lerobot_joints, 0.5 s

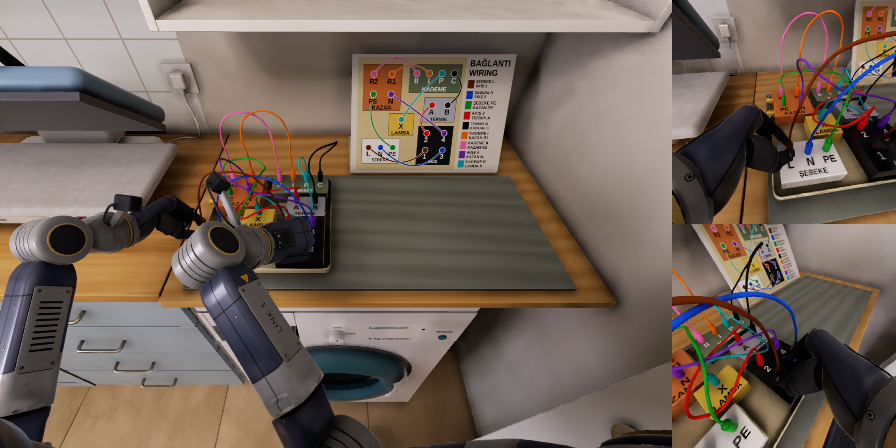R joints -75 48 33 74 -73 -93 111, 501 100 980, 56 19 -81, 34 -94 0, 0, tips 16 36 124, 16 58 126, 7 45 63, -10 43 56, -22 42 51. L joints 77 41 -62 103 63 -69 22, 513 274 980, 16 -57 -80, -98 -17 -8, 0, tips 17 -37 124, 16 -58 126, 7 -45 63, -10 -43 56, -22 -42 51. Torso joints 591. Base. Head 0 48. Camera 110 2 1450, 67 0 -75, 0 -100 0
{"right_j1.pos": -74.6, "right_j2.pos": 48.1, "right_j3.pos": 32.6, "right_j4.pos": 73.8, "right_j5.pos": -73.1, "right_j6.pos": -93.2, "right_j7.pos": 110.7, "right_grip.pos": 0, "right_thumb_x.pos": 16.5, "right_thumb_y.pos": 36.2, "right_thumb_z.pos": 124.3, "right_index_x.pos": 15.7, "right_index_y.pos": 57.5, "right_index_z.pos": 125.9, "right_middle_x.pos": 6.5, "right_middle_y.pos": 45.2, "right_middle_z.pos": 62.8, "right_ring_x.pos": -10.2, "right_ring_y.pos": 42.8, "right_ring_z.pos": 55.6, "right_little_x.pos": -22.0, "right_little_y.pos": 41.9, "right_little_z.pos": 50.8, "left_j1.pos": 76.6, "left_j2.pos": 40.5, "left_j3.pos": -62.0, "left_j4.pos": 102.6, "left_j5.pos": 62.8, "left_j6.pos": -68.6, "left_j7.pos": 22.3, "left_grip.pos": 0, "left_thumb_x.pos": 16.9, "left_thumb_y.pos": -36.7, "left_thumb_z.pos": 123.7, "left_index_x.pos": 15.6, "left_index_y.pos": -57.7, "left_index_z.pos": 126.0, "left_middle_x.pos": 6.5, "left_middle_y.pos": -45.2, "left_middle_z.pos": 63.2, "left_ring_x.pos": -10.1, "left_ring_y.pos": -42.9, "left_ring_z.pos": 56.3, "left_little_x.pos": -21.6, "left_little_y.pos": -41.6, "left_little_z.pos": 51.3, "t1.pos": 590.7, "forward.pos": 0.0, "left.pos": 0.0, "turn_left.pos": 0.0, "pan.pos": 0.0, "tilt.pos": 48.1}

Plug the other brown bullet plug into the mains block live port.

{"right_j1.pos": -74.2, "right_j2.pos": 46.8, "right_j3.pos": 33.0, "right_j4.pos": 72.5, "right_j5.pos": -72.2, "right_j6.pos": -92.0, "right_j7.pos": 112.3, "right_grip.pos": 0, "right_thumb_x.pos": 18.5, "right_thumb_y.pos": 67.2, "right_thumb_z.pos": 110.3, "right_index_x.pos": 21.7, "right_index_y.pos": 26.5, "right_index_z.pos": 109.9, "right_middle_x.pos": 6.5, "right_middle_y.pos": 45.2, "right_middle_z.pos": 62.8, "right_ring_x.pos": -10.5, "right_ring_y.pos": 42.5, "right_ring_z.pos": 56.0, "right_little_x.pos": -21.4, "right_little_y.pos": 41.4, "right_little_z.pos": 51.3, "left_j1.pos": 78.7, "left_j2.pos": 37.9, "left_j3.pos": -64.6, "left_j4.pos": 101.8, "left_j5.pos": 62.2, "left_j6.pos": -65.9, "left_j7.pos": 19.2, "left_grip.pos": 0, "left_thumb_x.pos": 18.9, "left_thumb_y.pos": -66.5, "left_thumb_z.pos": 109.8, "left_index_x.pos": 22.0, "left_index_y.pos": -26.8, "left_index_z.pos": 110.1, "left_middle_x.pos": 6.5, "left_middle_y.pos": -45.0, "left_middle_z.pos": 63.1, "left_ring_x.pos": -10.7, "left_ring_y.pos": -42.7, "left_ring_z.pos": 55.4, "left_little_x.pos": -21.2, "left_little_y.pos": -41.5, "left_little_z.pos": 51.4, "t1.pos": 590.1, "forward.pos": 0.0, "left.pos": 0.0, "turn_left.pos": 0.0, "pan.pos": 0.0, "tilt.pos": 48.1}
